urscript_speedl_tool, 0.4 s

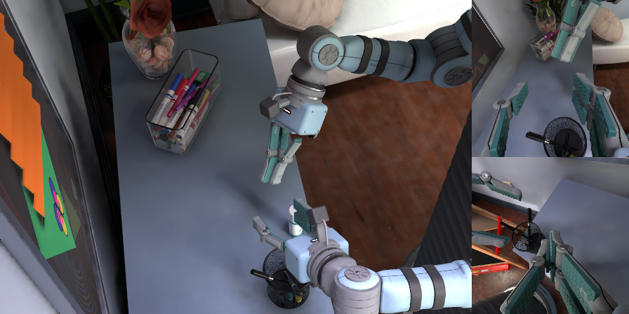R -2 1008 616, -35 76 -55, -65 22 73, 0. L 6 1002 525, -43 48 77, 90 21 37, 64. Camera 1894, -6 84 54, 100 7 0

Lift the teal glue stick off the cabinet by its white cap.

speedl(in_tool([-0.026, 0.000, 0.009, 0.02, -0.04, -0.09]), a=5) # right
rq_move(170) # right
speedl(in_tool([0.000, 0.000, 0.000, 0.00, 0.00, 0.00]), a=5) # left
rq_move(120) # left
